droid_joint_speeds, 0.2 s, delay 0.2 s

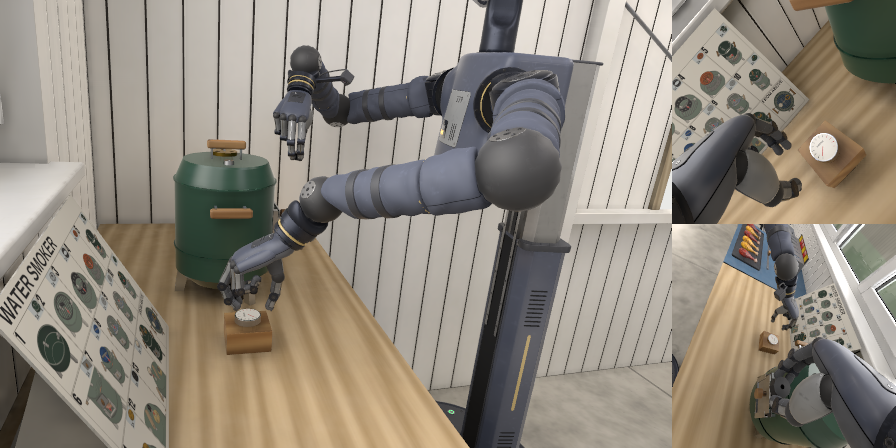R joints 71 37 -58 114 87 -78 -6, 449 -41 1065, 0 0 -100, 21 98 0, 20, tips 15 29 124, 24 63 125, 7 63 125, -10 42 56, -22 42 50. L joints 67 66 -93 112 37 -49 63, 516 285 859, 0 -1 -100, -100 7 0, 40, tips 15 -19 125, 23 -74 125, 7 -74 125, -10 -40 66, -22 -40 59. Torso joints 717. Base. Camera 474 1062 1251, -11 -95 -30, -99 9 8

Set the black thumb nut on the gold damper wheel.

[0.33, -0.46, 0.06, -1.17, 0.31, -0.42, -1.02, 0.94, 0.000, 0.000, 0.000, 0.000, 0.000, 0.000, 0.000, 0.000, 0.000, 0.000, 0.000, 0.000, 0.000, 0.000, 0.000, 0.00, 0.00, 0.00, 0.01, -0.01, -0.01, 0.01, 0.59, 0.000, 0.000, 0.000, 0.000, 0.000, 0.000, 0.000, 0.000, 0.000, 0.000, 0.000, 0.000, 0.000, 0.000, 0.000, 0.000, 0.000, 0.000, 0.00]
